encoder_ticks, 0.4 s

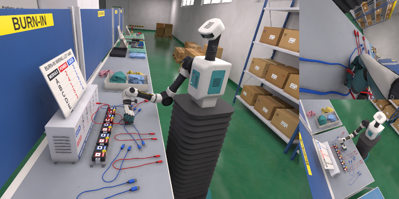R joints 18 12 93 58 -98 -111, 476 -169 850, 43 20 -88, -41 91 1, 3, tips 17 36 107, 18 64 107, 7 44 74, -10 40 67, -22 39 60. Torso joints 402. Base. Camera 712 934 1619, -31 -84 -44, -95 31 8
2249,2185,3108,2706,933,782,3,17,36,107,18,64,107,7,44,74,-10,40,67,-22,39,60,402,0,0,2048

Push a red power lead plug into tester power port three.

2247,2184,3102,2700,936,776,0,19,47,99,20,52,102,7,44,71,-10,40,64,-21,39,57,401,0,0,2048
